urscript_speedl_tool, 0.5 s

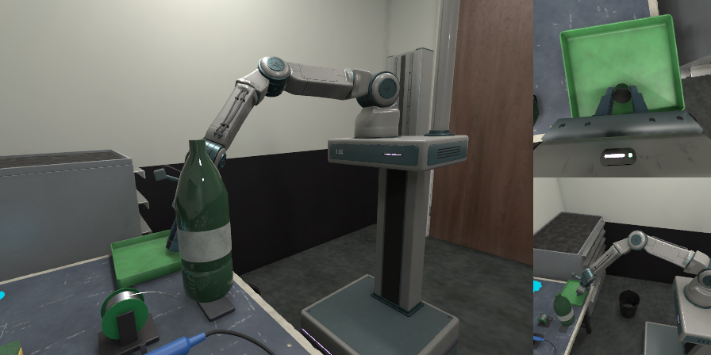R -230 254 576, -39 90 -21, -51 -2 86, 30. Camera 1028, -1 18 98, 100 4 0

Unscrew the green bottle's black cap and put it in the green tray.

speedl(in_tool([0.000, 0.000, -0.001, 0.00, 0.00, 0.00]), a=5)
rq_move(115)
